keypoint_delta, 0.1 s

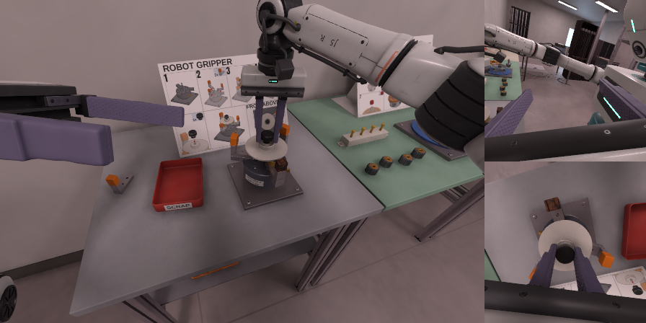R 64 310 426, 0 100 0, -100 0 8, 32. L -90 106 163, 99 7 -10, -6 -40 -91, 128. Head -1 43. Camera 475, 0 68 73, 100 0 0

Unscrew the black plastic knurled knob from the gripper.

R500500500490500512511500486 L500500500 E499500
